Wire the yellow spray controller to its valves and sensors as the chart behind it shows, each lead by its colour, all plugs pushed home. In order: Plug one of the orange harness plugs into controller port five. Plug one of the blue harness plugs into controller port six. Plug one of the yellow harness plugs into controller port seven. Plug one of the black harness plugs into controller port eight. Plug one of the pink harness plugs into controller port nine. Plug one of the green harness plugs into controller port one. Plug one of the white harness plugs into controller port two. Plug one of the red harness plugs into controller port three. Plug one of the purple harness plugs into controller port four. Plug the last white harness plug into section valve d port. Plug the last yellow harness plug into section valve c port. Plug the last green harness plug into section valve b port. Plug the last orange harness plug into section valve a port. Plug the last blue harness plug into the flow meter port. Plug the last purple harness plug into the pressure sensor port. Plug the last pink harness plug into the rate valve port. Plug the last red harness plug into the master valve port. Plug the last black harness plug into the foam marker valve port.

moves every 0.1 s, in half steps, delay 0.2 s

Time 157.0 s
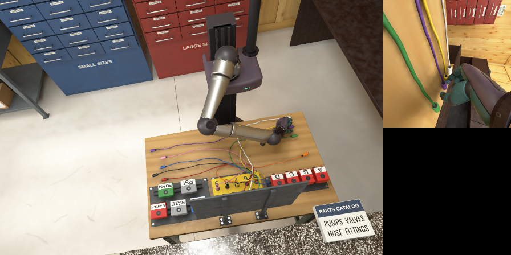C559 R599846446576564511486499599013t515528625i514569626m506543574r490540566l478539560e485777418

hold
Ri499500501
hold
hold
Rt501506500i501493500
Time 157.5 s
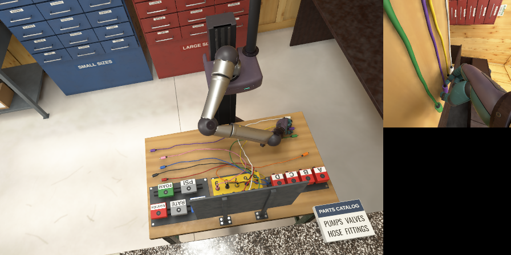C559 R600847446576565511486500599011t515528625i515566626m506543574r490540566l478539560e486778418

hold
Rt500506500i501492500
Rt500506500i501492500
Rt500504499i501494498
Rt501510496i502489495m500500498r500500498l501501498
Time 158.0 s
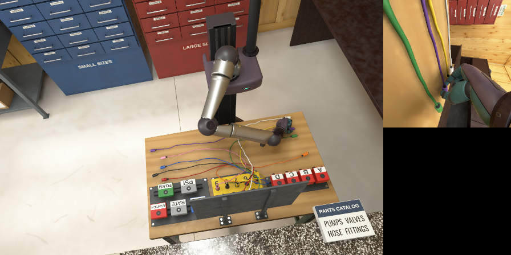C559 R599847446576565511486500599005t515532625i515560627m506543574r490540566l478539560e486778418

Rt502515494i503484493m500500497r500500497
Rt502511496i502489496m500500497l501501497
Rt501507498i501494498m500500497r500500497
Rm500500497r500500497l500500498
Rm500500497l500500498
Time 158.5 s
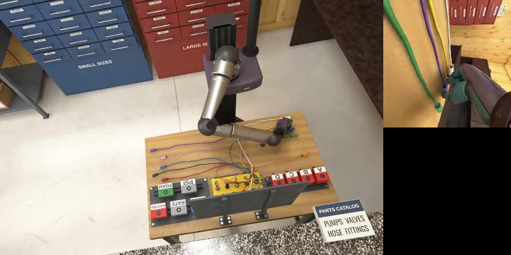C559 R600847446576565511486499599003t515533624i516559626m506543571r490540563l479540557e486778418

Ri501493498m500500497r500500497l500500498
Rm500500497l500500498
hold
R498494502m500501498r499501499l500501499
R496472500
R493440493500496502500
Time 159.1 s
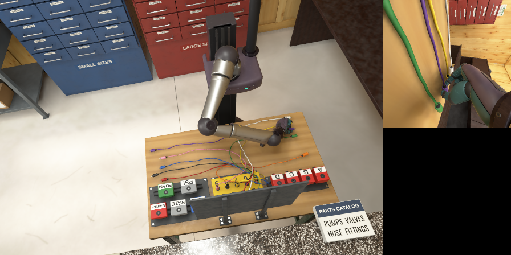C559 R599847446576565511486500599004t515533624i516559626m507544566r490540559l479540554e486778418

R478402478497484510500t502507498r500501499
R462374460496466522500
R442364440491450531500
R429368425488440539500t501509498i501492498r500501499l500500499
R418382414482434542500t501510497i502490497m500500499
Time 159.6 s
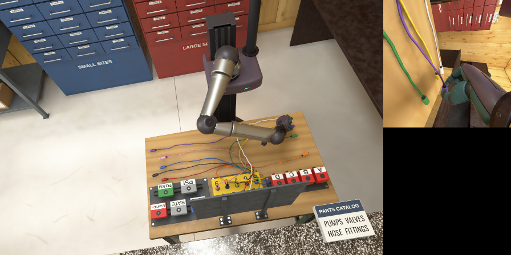C559 R594829441567571519473500596004t516533624i516559626m507545565r490541558l478541553e487762412

R413394407478428544500t501511497i502489496m500500498r500501498l500501498
R409410405474426544500t501512496i502487495
R409420407470426541500t501514496i502486495
R407434408464426539500
R406442410460424534500t501515495i502486495e553380517
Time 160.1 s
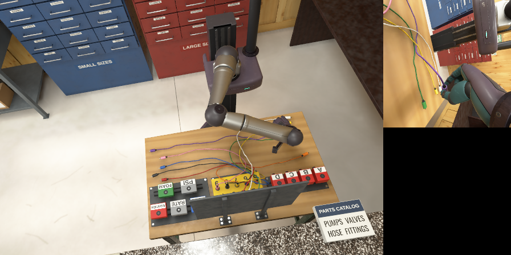C559 R576810423532590531432499573004t515533624i516559625m507545563r490543556l478542551e499736408

R404452410457424530500e551360531
R404458412455424526500e546346547
R402464412452424521500e521366550
R400468412450424517500e493390552
R396476411449424511500
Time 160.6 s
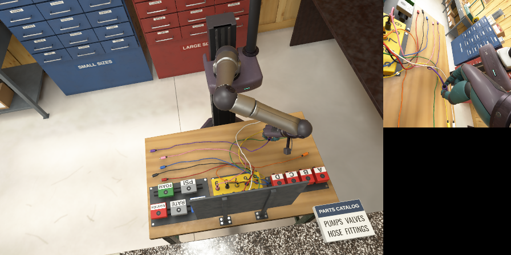C559 R557801405502599511405499531003t515534624i516559626m507545563r490543556l478542551e507710414

R392482409449424507500
R389488407448424501500
R389494405448424495500
R385502400449422489500e387456565
R382510396451422485500e373478566
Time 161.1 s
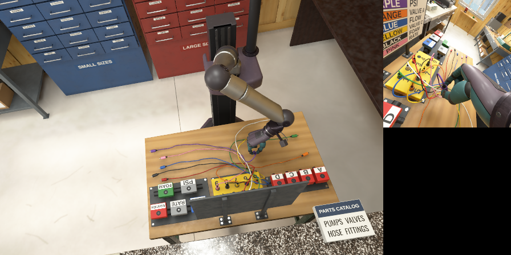C559 R536798385502597476402497481003t515534624i516559626m507545563r490543556l478542551e496694425

R380522392454424479500e355506562
R378532388458426476500e339542561
R383550386462430474500e328586551
R388566389468434475500e327630547
R404584398476450480500e354654530
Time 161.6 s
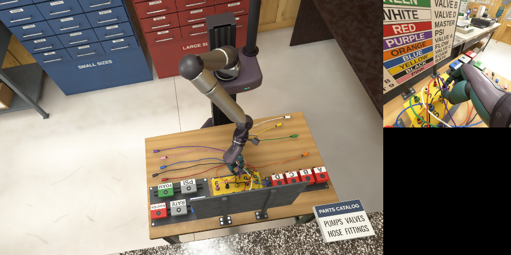C559 R514801361532583455423496436003t515534624i516559626m507545563r490543556l478542551e469696437

R422596410485466486500e394658512
R450596433e438636494
R472586453496492496500e469608485
R488568475t503514496
R495550489
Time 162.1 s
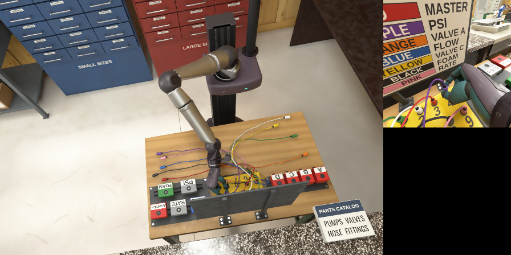C559 R501818343550575457440495420003t514534624i516559626m507545563r490543556l478542551e449723439

R498530498t503512496i502487495
Rt502509498i501491498m500500499
Rt502506498i501494498m499500500
R502500502t502507498m500500501r500500501l501499501
Ri501493498m500500502
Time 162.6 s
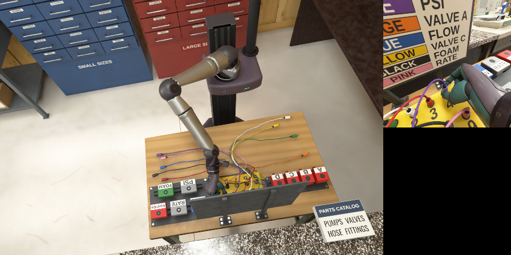C559 R500824342551574457440495420004t515533624i516559626m506545563r490543556l478542551e448729438

hold
hold
hold
R502498502
hold
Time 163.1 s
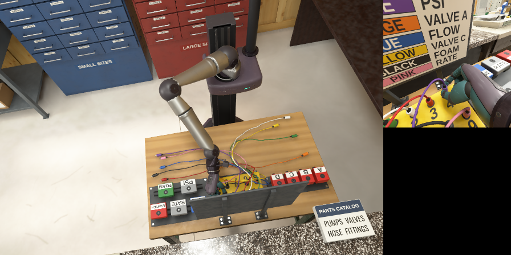C559 R500824342551574457440495420004t515533624i516559626m506545565r490542557l479541552e448729437

hold
hold
hold
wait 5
R504504504499500506500
R506512505499500508500
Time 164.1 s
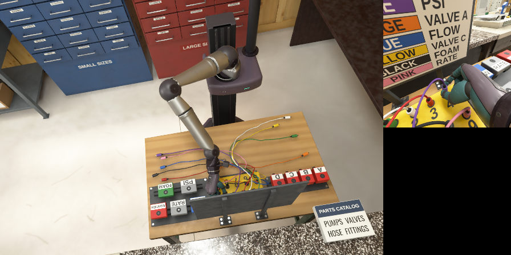C559 R500824342551574457440495420004t515533624i516559626m506545565r490542557l479541552e448729437

R506514503499500508500
R504514502
R502510502
R502510502
R502508502
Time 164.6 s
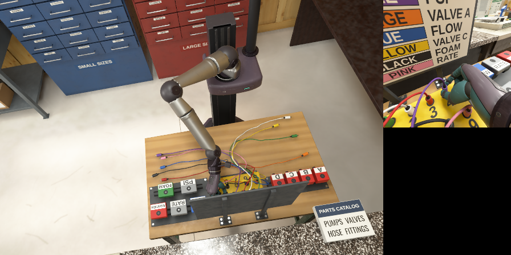C559 R501827342548576457440492420004t515533624i516559626m506545565r490542557l479541552e450730436

R502508502
R502506504
Rt500508498i501491497
Rt500509498i502490497m500500499
Rt500511497i502488496r499500499l500501499
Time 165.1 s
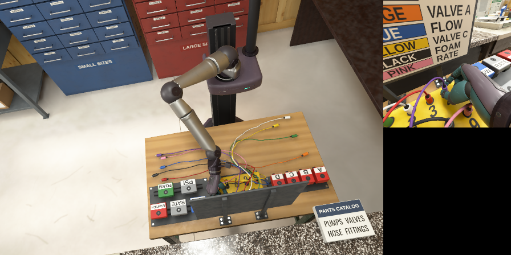C559 R501828342548576456440492420004t516533624i516559626m506545565r490542557l479541552e449732435

Rt500513496i502487495
Rt501514496i502486495m500500499r500501499
R502504502t502522492i504478491
R502508504t503530487i506471486
R502512504
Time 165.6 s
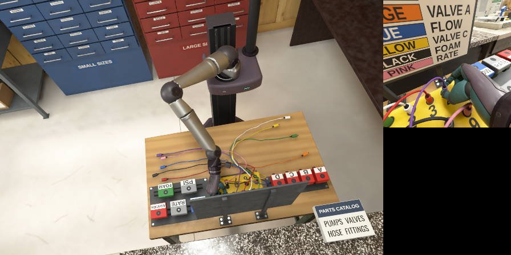C559 R501828342548576456440492420003t516533624i516558625m507545563r490543556l478542551e449732435

R501514506t503530486i506471485
R501518506
R501520506t502529487i506470485
R503522506
R504524504
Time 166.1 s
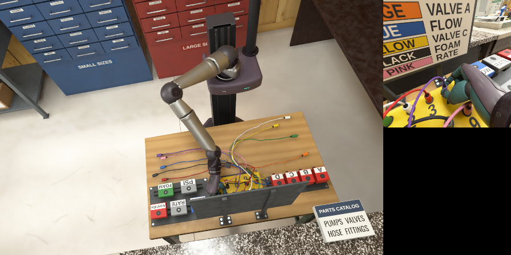C559 R501829342548576456440492421002t517535624i516559625m507545563r490543556l478542551e449733435

R504522504
hold
hold
hold
R504508504t500515495i502484494
R504502504t499500500i500499500
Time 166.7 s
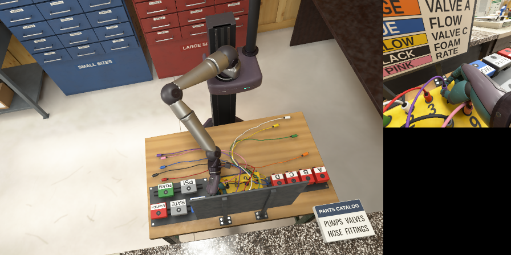C559 R501830342548576456440491421002t517535624i516559626m507545563r490543556l478542551e449735435

R504498504t500498500i500502500
R502496504t500496500i500503500
Rt499492500i499506499m500500502r500499502l500499501
Ri499506499m500499505r500500504l501498505
R500494502t498496500m500499504r500499505l500499503
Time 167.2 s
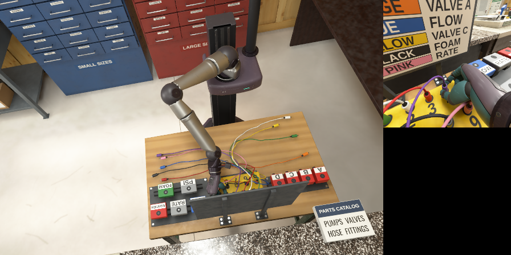C559 R501830342548576457440492420008t517531624i516564626m507545563r490543556l478542551e449734435

R500496502i500501500m500499507r500499503l501498504
Rm500500504r500497504l501498503
Rm500501504
R495494506t500503500i500497500m500500504r500499504l500500503
R487486513t501512497i502489497m500500501r500501501l500501501
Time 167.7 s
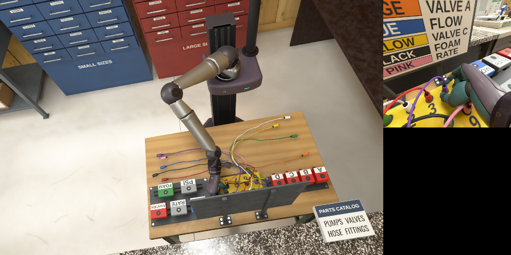C559 R501830343548576457440492420014t515526624i515567625m507544571r490540563l479538557e449733435

R471472525t500504500i500495499m500500502r500501502l500501502
R456456536t501512497i502487496m500500498r500501499l500501499
R459444544t499494502i498505502m499500501r500500501l500500501
R479436546500502502500t499493502
R520438558504512504500t499489502e521418510
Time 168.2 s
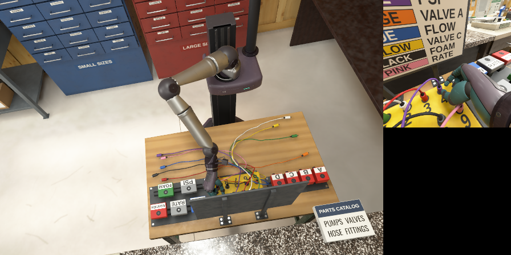C559 R495824347548576456440492420000t516537622i517556623m507543572r490541565l479540558e446727441

R568446583511532511500t500496501m500500501e570402467
R604458609521552516500t500499500i500502500e616404429
R622472625530568523500e646422402
R626482631536576524500e663458391
R624492629542580524500e663492393
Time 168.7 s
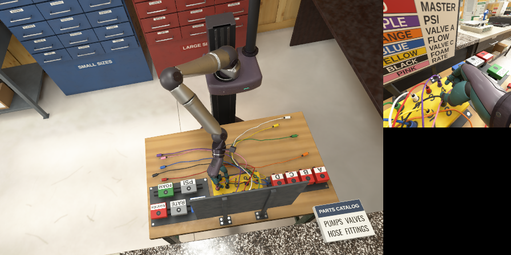C559 R507814362533582453424494436012t515528624i515565626m506544574r490541566l479539560e458710435

R620496624544582518500e654520405
R617500618547584515500e639546415
R613502614549584509500
R608504609550584503500
R604506605551584497500e598546459
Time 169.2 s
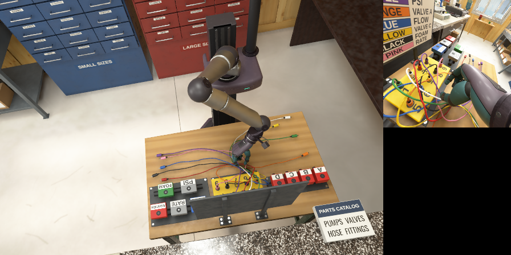C559 R529814386501595470401496484012t515528624i515566626m506544574r490541566l479539560e487713417

R601508600549584493500e579542470
R599510598546584486500e555550475
R597512598544582482500e522558480
R593514600541582476500e498568484
R591516601539582472500
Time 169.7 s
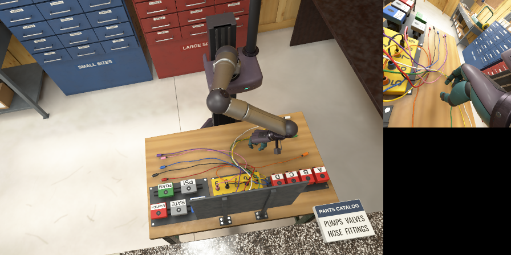C559 R548816407498600502408497539012t515528624i515566626m506544574r490541566l479539560e501722411

R590520605535584467500
R592522610532584465500e436592500
R595524616528584461500e425592507
R598528624524584458500e420596512
R602534631518580456500e428594519
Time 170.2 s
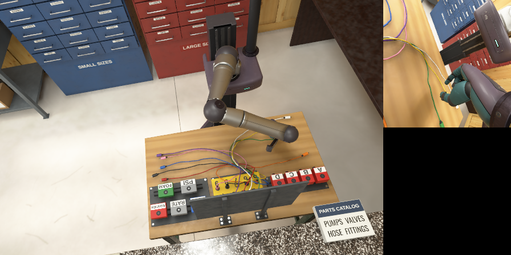C559 R568820428526595519443500582012t515528624i515566626m506544574r490541566l479539560e493737409

R603540637514576457500e444590519
R599546636510566463500e477580512
R592550632507550471500e514568501
R575554616504532480500
R553554594
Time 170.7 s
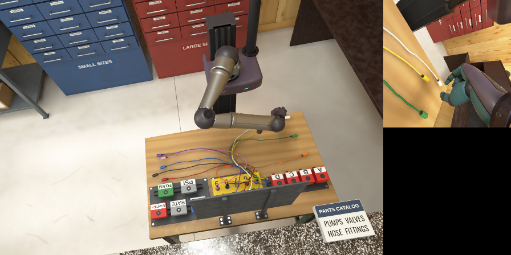C559 R589828453555583506487501599012t515528624i515566626m506544574r490541566l479539560e485753412

R530546565501508494500
R512528537
hold
hold
R500500504
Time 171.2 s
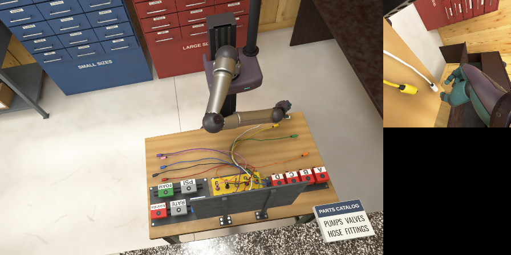C559 R596836465559580502495501600012t515528624i515566626m506544574r490541566l479539560e493758410

hold
R500504502500500496500
R502518500501500486500
R504534500503500474500
R504544500504498464500
R502546500504498462500e434610558
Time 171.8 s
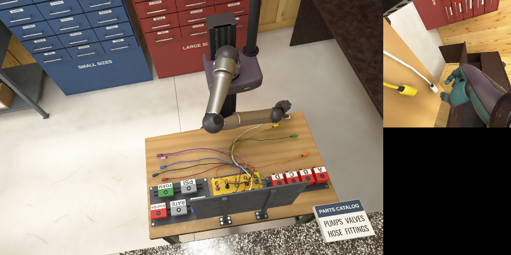C559 R596837466562578503495500600012t515528624i515566626m506544574r490541566l479539560e490763412

R502540502501498470500e455578544
R500536502e482540522
R500528504e502512504
R500520500e508500497
Re507496495
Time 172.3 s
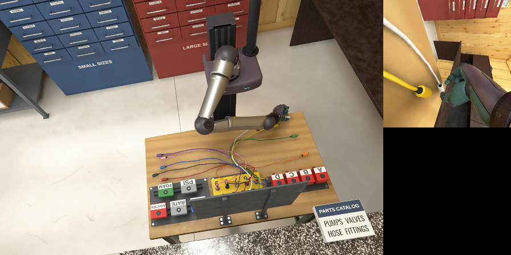C559 R598845466577564505494500600012t515528624i515566626m506544574r490541566l479539560e482778419

hold
hold
R498500502
hold
hold
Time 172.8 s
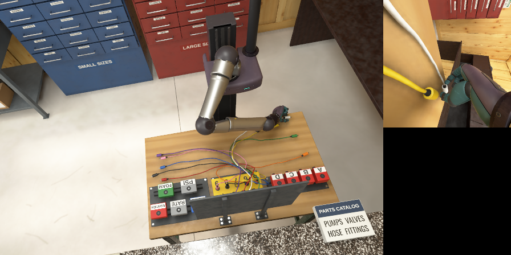C559 R598847466577564505494500600012t515528624i515566625m506544574r490541566l479539560e483777419

hold
hold
R498500502
R496500502
hold
hold
Rt501500500
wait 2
Rt501505500i501495500
hold
Ri500494500
R500502500t500505500i501493500
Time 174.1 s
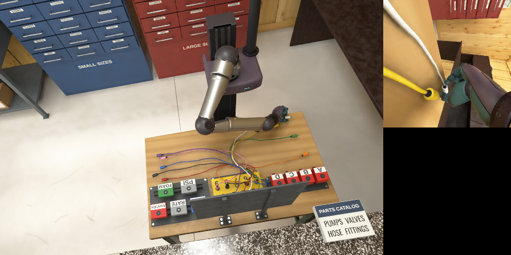C559 R597847466577564505494500600010t515529624i515565626m506544574r490541566l479539560e482777419

Ri501493500
Rt500502500
Rt501505498i502492497m500500499
Rt501510496i502487495m500500497r500500497l500500498
Rt502514495i503483493l501500497
